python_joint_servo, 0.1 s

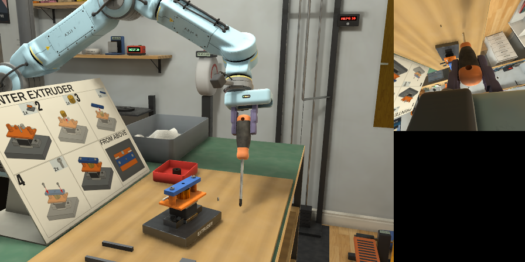R joints -4 52 0 68 -52 70 -85, 724 -42 171, 11 -46 -88, 99 -2 13, 31. Torso joints 577. Base. Camera 907 -843 361, -32 92 -23, 94 33 0
arm.servo_j([-0.072, 0.910, 0.002, 1.180, -0.912, 1.230, -1.489])
arm.gripper.move(0.031)
torso.move(0.577)
base.move(0.000, 0.000, 0.000)

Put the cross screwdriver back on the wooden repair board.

arm.servo_j([-0.064, 0.934, 0.010, 1.177, -0.907, 1.199, -1.484])
arm.gripper.move(0.000)
